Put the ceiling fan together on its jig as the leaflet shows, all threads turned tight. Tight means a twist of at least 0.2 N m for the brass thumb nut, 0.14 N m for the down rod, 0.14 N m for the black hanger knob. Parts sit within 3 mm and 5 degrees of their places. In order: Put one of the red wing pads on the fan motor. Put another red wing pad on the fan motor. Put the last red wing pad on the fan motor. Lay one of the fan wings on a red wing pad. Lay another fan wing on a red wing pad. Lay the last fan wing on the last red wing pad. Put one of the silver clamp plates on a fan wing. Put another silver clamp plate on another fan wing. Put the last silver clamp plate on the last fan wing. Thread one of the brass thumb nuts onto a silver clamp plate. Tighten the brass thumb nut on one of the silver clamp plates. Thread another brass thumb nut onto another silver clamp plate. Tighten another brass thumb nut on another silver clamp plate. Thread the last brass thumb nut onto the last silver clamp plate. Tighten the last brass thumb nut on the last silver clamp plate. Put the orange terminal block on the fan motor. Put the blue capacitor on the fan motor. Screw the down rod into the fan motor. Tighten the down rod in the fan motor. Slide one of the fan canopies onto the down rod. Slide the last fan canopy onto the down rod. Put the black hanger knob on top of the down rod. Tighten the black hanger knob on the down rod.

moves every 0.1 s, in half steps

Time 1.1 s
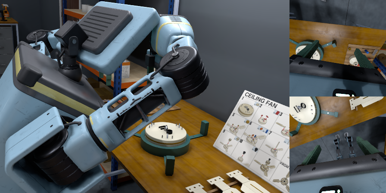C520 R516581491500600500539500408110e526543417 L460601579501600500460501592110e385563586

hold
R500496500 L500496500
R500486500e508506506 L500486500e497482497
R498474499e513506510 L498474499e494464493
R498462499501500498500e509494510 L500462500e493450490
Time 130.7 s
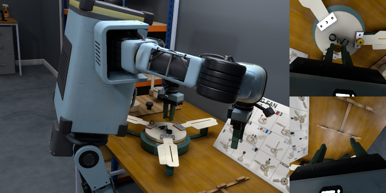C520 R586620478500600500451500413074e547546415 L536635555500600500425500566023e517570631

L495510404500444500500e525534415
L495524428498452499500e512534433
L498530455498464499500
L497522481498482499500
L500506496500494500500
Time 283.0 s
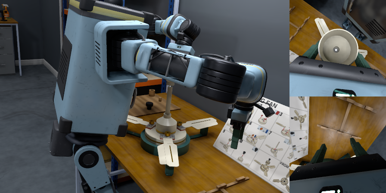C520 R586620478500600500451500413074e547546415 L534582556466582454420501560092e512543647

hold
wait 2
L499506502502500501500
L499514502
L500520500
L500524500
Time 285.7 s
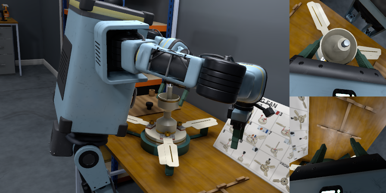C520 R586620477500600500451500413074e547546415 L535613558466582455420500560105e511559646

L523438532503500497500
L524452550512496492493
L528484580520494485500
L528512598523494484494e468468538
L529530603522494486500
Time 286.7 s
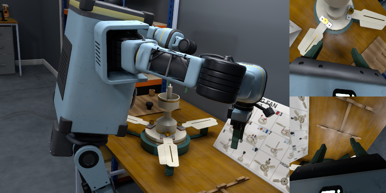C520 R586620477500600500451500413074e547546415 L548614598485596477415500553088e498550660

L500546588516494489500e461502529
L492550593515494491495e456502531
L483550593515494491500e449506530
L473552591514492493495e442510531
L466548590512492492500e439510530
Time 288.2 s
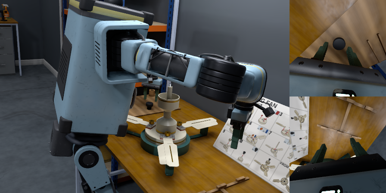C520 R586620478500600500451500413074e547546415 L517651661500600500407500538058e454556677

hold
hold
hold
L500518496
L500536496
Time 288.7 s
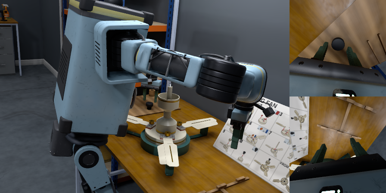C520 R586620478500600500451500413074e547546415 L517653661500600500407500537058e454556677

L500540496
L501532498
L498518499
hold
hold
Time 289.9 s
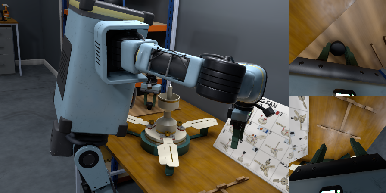C520 R586620478500600500451500413074e547546415 L517659660500600500407500537042e456559676

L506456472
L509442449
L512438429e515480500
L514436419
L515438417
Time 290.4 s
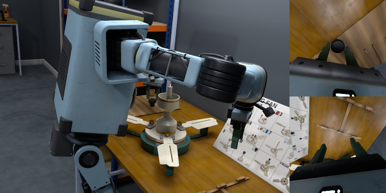C520 R586620477500600500451500413074e547545415 L520642643500600500407500537044e458555676

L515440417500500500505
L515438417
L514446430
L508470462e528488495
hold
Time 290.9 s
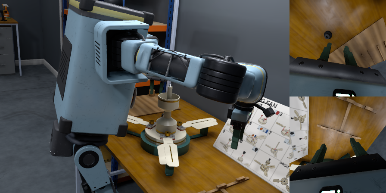C520 R586620477500600500451500413074e547546415 L524630627500600501407500537039e468552675

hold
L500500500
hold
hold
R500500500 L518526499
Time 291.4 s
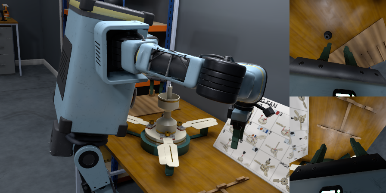C520 R586620477500600500451500413074e547546415 L524631627500600500407500537039e468552675

L537554497
L549574493
L553582493
L542576495e546534475
L526558496
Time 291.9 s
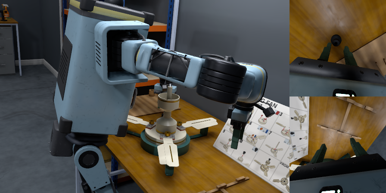C520 R586620478500600500451500413074e547546415 L536650625500600500407500537039e481561669

L512532499498500499500
hold
L502500501
hold
L500502500
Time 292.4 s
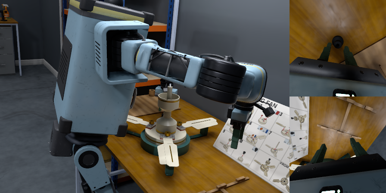C520 R586619478500600500451500413074e547546415 L537653625500600500407500537039e483563668

L500514500
L502528501502500501500
L502534501
L500528500
L500516500
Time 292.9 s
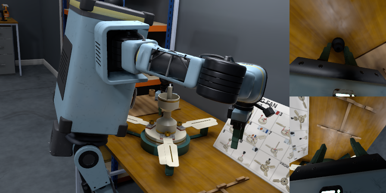C520 R586620478500600500451500413074e547546415 L537660626500600500407499537039e484567666

L498506499
hold
hold
L500500500500498500479
hold
hold
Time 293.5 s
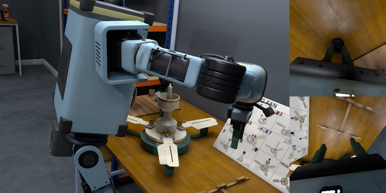C520 R586620478500600500451500413074e547546415 L537660626500600500407500536024e484567666

hold
hold
hold
R494494528502506501497 L504474495500498500500
R487488558503514503500 L509448484497492501500
R482482584505520509500 L519432467493484501500e513470499
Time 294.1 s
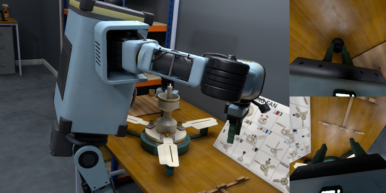C520 R584618486498600501445500416071e550546417 L538653623499600499405500532024e484565666

R478480598510524513497 L526426452489476504500
R478478604517524521500 L532420444482472505500
R474478607524524526500 L531420440475472506500
R474476607528524530500e530504542 L531420440467474505500
R472474606534524533497e522508534 L530418439459474504500
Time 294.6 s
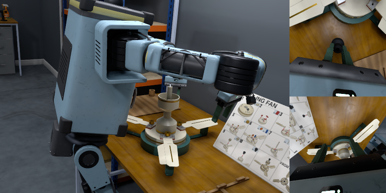C520 R578612514478595523427500431065e560546431 L547631607498597476400500507024e488559665

R476474597538522532500e514518524 L528424442455474502500
R480476590540518533500 L529428445452476500500
R480478583543518532500 L527434449451478498500
R482478580545516531497 L526438452451480496500
R484476574546516529500 L525438454450482495500
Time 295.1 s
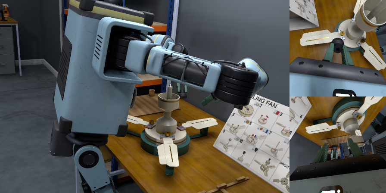C520 R572605538460569561417500445062e563554436 L554612592509577436401500486024e484561667

R487476569547516527500 L523440458449482492500e478524505
R489474565548514526500 L523442462450482489500
R488476560548514526500 L523442464450484489500
R490476557548514526500 L522444466450486489500
R491476555548512524497e485572519 L521448468451486487500
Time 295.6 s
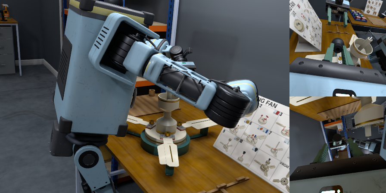C520 R569598555458525587410500457062e560570438 L561597582527538412404500471024e479571667

R494476552549512522500 L518454475458488486500
R494476548548512519500 L513464482466490487500
R494480539543510517500 L507480490481494494500
R496484529536508514500 L502494496
R499490517520506509500 L500498500498500499500
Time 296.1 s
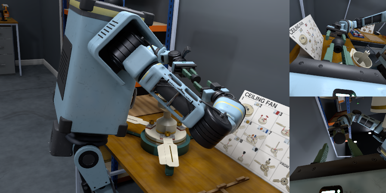C520 R568593566465484592406500465059e554591447 L563590579534518408406500465024e476580665

R499498506507502503500
hold
hold
R492498507
R485498515
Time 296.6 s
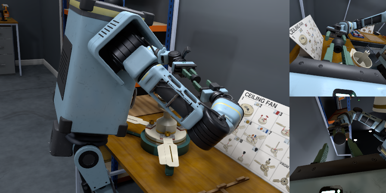C520 R567593567466482592406500465059e553593448 L563590579534517408406500465024e475580665

R483496519
R483496519
R487496520
R491498520
R493496521
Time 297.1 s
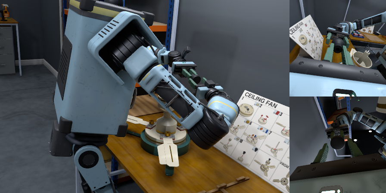C520 R563592573466483592406500465059e553594451 L563590579534517408406500465024e475580665

R493496521
hold
hold
R500500500500500500478
hold
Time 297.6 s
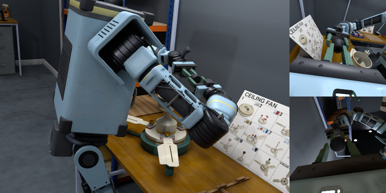C520 R562591575466483592406500465046e554594453 L563590579534517408406500465024e475580665

hold
hold
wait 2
L501500498500500500520
hold
hold
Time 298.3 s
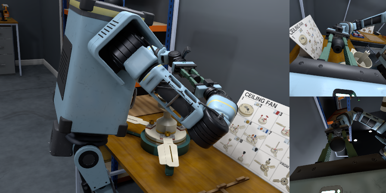C520 R563591575466483592406500465042e554594453 L563590579534517408406500465044e476580665

hold
L495498511
L488494532
R496498500493494497500 L480494555
R489494500482482492500 L474494572
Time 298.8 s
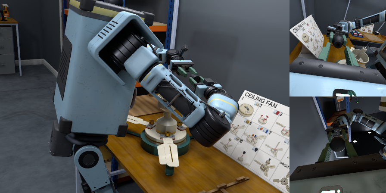C520 R562591575462487592408500462042e555593453 L560589587534517408406500465044e471579667

R486492498471472487500 L471494579e450478524
R483496494462464481500 L470494583
R480498491460460476500e554402531 L470494583
R477500488462460472500e546406538 L470496583
R478500486467460470500 L473496575e464492508
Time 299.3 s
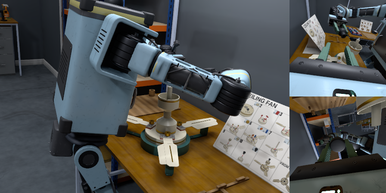C520 R557590573435526572426500433042e568570459 L552588610535517408406500465044e457573672

R478498486470458469500 L479496561e472498505
R480498487472456465500 L487498540e483498503
R481500485474456464500 L494498517
R481496485479454464500
R481498485483454464500
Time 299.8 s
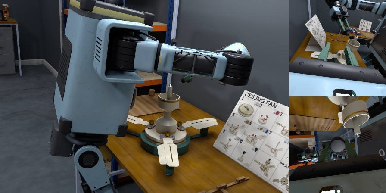C520 R551590568427561532460500408042e574552475 L549587617534517408406500465044e453573673

R482498486486454463500
R485496485490454463500
R484494486494452464500e494448548
R484494486497450463500
R486494487500452465500
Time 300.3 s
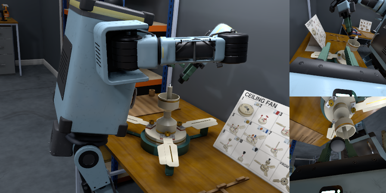C520 R547589565447585498505500400042e573539488 L549587617534517408406500465044e453573673

R485494489503452469500
R486492492506452472500
R488492492507452475500
R485494493509450475500
R485492495512448477500e491470509
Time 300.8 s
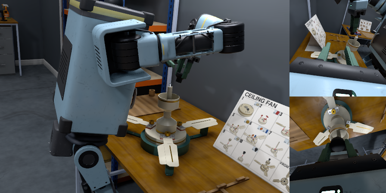C520 R543587562475596486550500413042e571531494 L549587617534517408406500465044e453573673

R483490494513446480500
R483490494514444482500
R482492496515444487500
R482490496516442489500
R480492495515442491500
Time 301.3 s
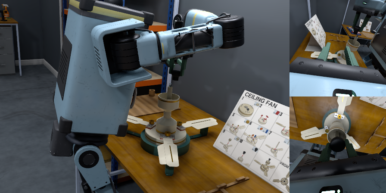C520 R539584561495600493587500451042e570527494 L549587617534517408406500465044e453573673

R479494497511442494500e501494494
R479494497511440496500
R479496497507440499500
R482502496504446500500
R486506498503456499500
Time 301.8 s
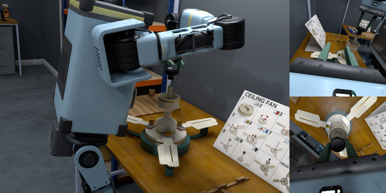C520 R533584560500600500600500503042e570528493 L549587617534517408406500465044e453573673

R492508499502470501500
hold
R500500500500498500500
hold
hold
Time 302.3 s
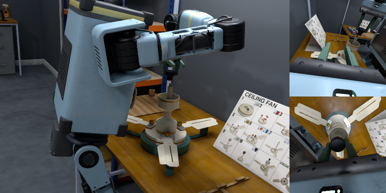C520 R533584560500600500599500512042e570529493 L549587617534517408406500465044e453573673

R504508486498500499500
R506514476
R505514478498500499500
R502514490 L500500500
R501516498
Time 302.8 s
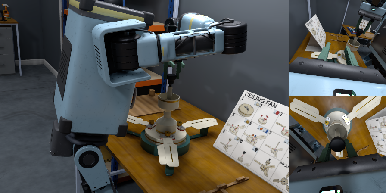C520 R533588556501600499599500513042e571531490 L549587617534517408406500465044e453573673

R500518500
R500512500
hold
hold
hold
R500504500501550498507e499488502
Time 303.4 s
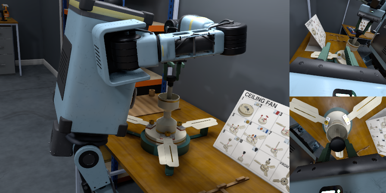C520 R533589556501600499599500513042e571532490 L549587617534517408406500465044e453573673

R500504500501598498500 L500500500
R502504501501616498500
R502504501501620498500e496482500
R502504501502620496500
R502504501502620496500
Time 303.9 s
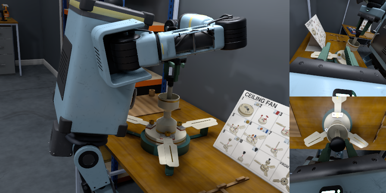C520 R533589556500600499563499422043e571527490 L549587617534517408406500465044e453573673

R502504501501620498500e496480500
R503504499501620498500
R503504499501620498500
R503504499502620496500
R503504499502620496500e493476501
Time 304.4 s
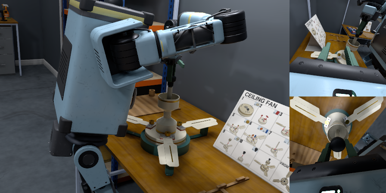C520 R533589556501600498458499409043e569522491 L549587617534517408406500465044e453573673

R503504499502620496500
R503504499502620496500
R503504499502620496500e491474500
R501504498502620496500
R501504498502620496500
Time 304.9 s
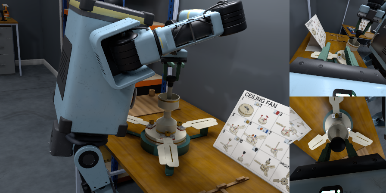C520 R533590557500600499400500498043e567516491 L549587617534517408406500465044e453573673

R501504498502620496500e488470503
R501504498502620496500
R501504498501618498500
R499504497501618498500e482466507
R499504497499620497500
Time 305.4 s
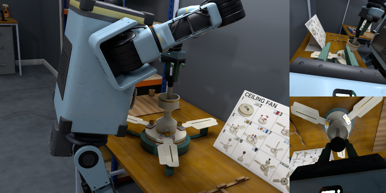C520 R534590556501600499453501588043e563508491 L549587617534517408406500465044e453573673

R499504497501620498500
R498504499501620498500
R498504499500612500500
R498504499502570501500
R500504500502526501500
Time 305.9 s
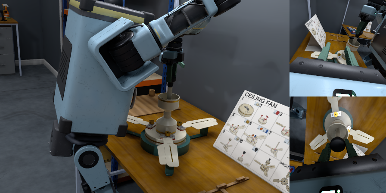C520 R534590556501600498546501589043e559501493 L549587617534517408406500465044e453573673

R500504500500506500500
hold
R500504500500492500510
R500504500500452500500e508510497
R500502500500408500500
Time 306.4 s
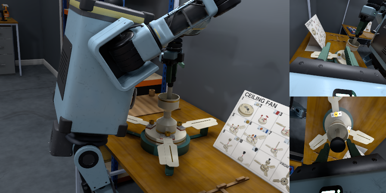C520 R534590556501600499534501594053e560502493 L549587617534517408406500465044e453573673

R500498500499388502500
R500498500497386501500
R500500500497386501500e515526496
R500500500499384502500
R500500500499382502500
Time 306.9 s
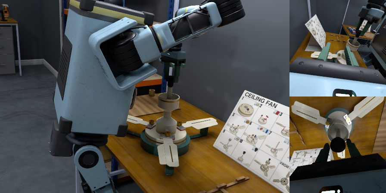C520 R534590556501600499434502575053e564510491 L549587617534517408406500465044e453573673

R500502500497382501500
R500500500497384501500e510522498
R500500500499384502500
R500500500499386502500
R500500500497384501500
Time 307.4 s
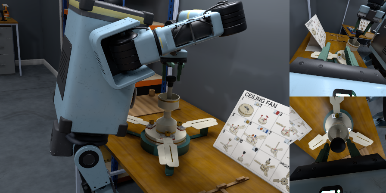C520 R534590556501600499403501476053e568517491 L549587617534517408406500465044e453573673

R500498500497384501500e506518501
R500500500499384502500
R500500500499384502500
R500500500497384501500e506518501
R500500500497384501500
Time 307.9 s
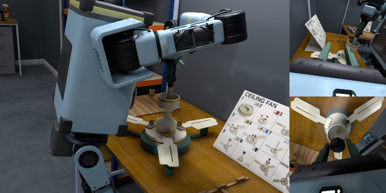C520 R534590556501600499477499403053e570523490 L549587617534517408406500465044e453573673

R499500502497384501500
R500500500497384501500e504516500
R500500500497384501500
R501500498497384501500
R500500500498384504500e503516499
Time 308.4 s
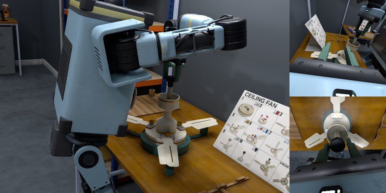C520 R533590556501600499576498435053e571528491 L549587617534517408406500465044e453573673

R500500500499384502500
R500500500499400502487
R500500500500482500500
R500500500501570498500e497486501
R500500500501612498500
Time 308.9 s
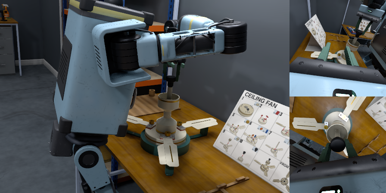C520 R533590556501600499594499467043e571530490 L549587617534517408406500465044e453573673

R502500501501620498500
R502500501501620498500e496478500
R501500498501620498500
R501500498501620498500
R503500499501620498500
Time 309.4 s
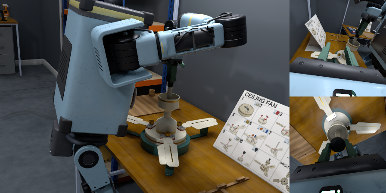C520 R533590556500600499512499401043e570525490 L549587617534517408406500465044e453573673

R503500499502620496500e492474503
R503500499502620496500
R501500498501618498500
R501500498503618499500e491474500
R501500498502620496500
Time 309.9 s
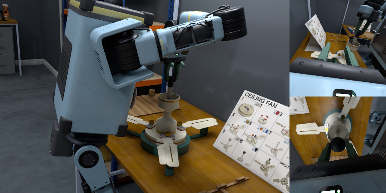C520 R533590556500600498416499446043e568519491 L549587617534517408406500465044e453573673

R501500498502620496500
R501500498502618496500
R501500498502620496500e486468502
R501500498500620496500
R501500498500618496500
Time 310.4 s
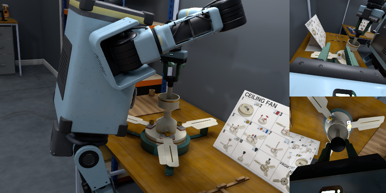C520 R533590556500600499415501553043e565512491 L549587617534517408406500465044e453573673

R501500498501618498500
R501500498501620498500e482464507
R500500500499620497500
R498500499501618498500
R500500500501620498500
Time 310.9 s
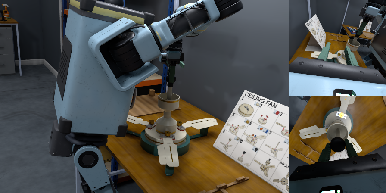C520 R534590556501600499511501599043e561504492 L549587617534517408406500465044e453573673

R500502500501612498500
R500500500501570498500
hold
hold
hold
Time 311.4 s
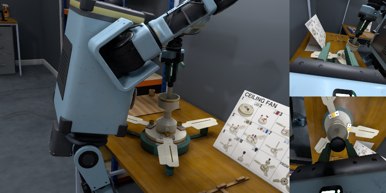C520 R534590556501600498560501580043e558499494 L549587617534517408406500465044e453573673

R500500500500450500510
R500500500500400500500e517524492
R500500500499382502500
R500500500499382502500
R500502500499382502500
